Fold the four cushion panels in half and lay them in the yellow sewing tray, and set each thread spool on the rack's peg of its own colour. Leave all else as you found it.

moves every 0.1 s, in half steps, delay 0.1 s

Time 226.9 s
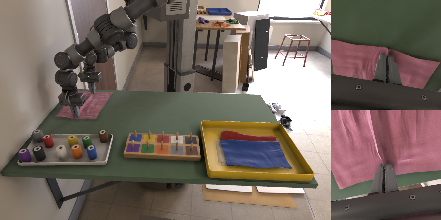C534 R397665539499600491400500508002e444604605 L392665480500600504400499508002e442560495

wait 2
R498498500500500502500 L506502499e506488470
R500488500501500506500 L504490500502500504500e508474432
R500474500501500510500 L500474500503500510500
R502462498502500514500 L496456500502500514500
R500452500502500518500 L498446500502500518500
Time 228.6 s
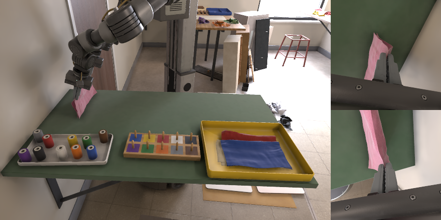C534 R394636536464592485407463496002e419600620 L397635477462592503408462495002e468543445

R487464490499480512500 L523466497499482512500
R487466490497480510500 L525468497499480512500e524488481
R485468490497480512500 L524468499497480512500e520488484
R483470490497480512500 L524470499497480510500
R483472490499480512500 L522474499499482510500
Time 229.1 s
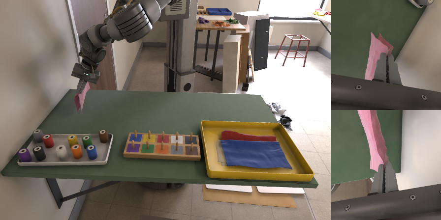C534 R391627534457587476414452482002e412597622 L403627477452588494414452481002e476540439

R485478492499482510500 L520480498499484510500
R485482492499484510500 L518484500499486508500
R489486495497488506500 L514488500497488506500
R493490495498492504500 L510492501498492504500
R496496498500496502500 L506496501
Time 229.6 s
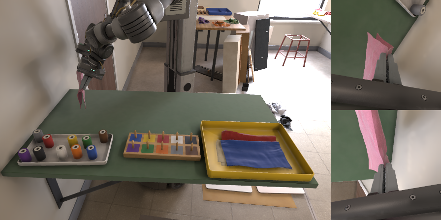C534 R387623532455584469421446471002e411597624 L407622476448584487421446471002e480540437

hold
hold
hold
hold
hold
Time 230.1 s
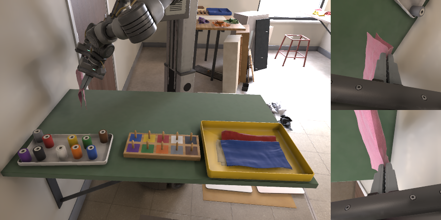C534 R387622532455583468421446470002e411597624 L408622476448584486421446471002e480540437

hold
hold
hold
B498500505
B494500520
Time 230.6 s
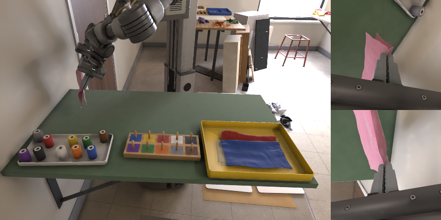C534 R387622532455583468421446470002e411597624 L408622476448584486421446471002e480540437

L502498500500498502500 B489500539
R506496499 L506498499 B485499554
L510498497 B482499562
B482499561
B485499553
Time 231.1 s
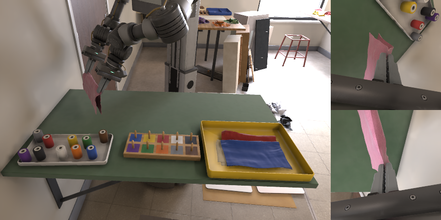C534 R403622517460583461427446458002e411597614 L433622466450584477428446458002e506540438

L496500503 B489499538
B495500518
R494504501 L492502501 B499500507
B500500508
R498502500 B500500517
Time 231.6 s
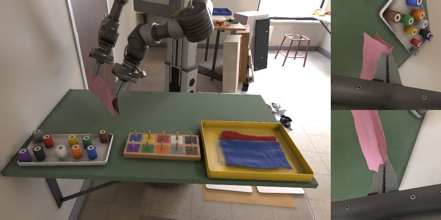C534 R413622510465583457432446451002e412596605 L448622462453584472432445451002e528541443

L504498500502500500500 B500500528
B500500537
R504498498 L504500498 B500500544
B500500551
B500500557
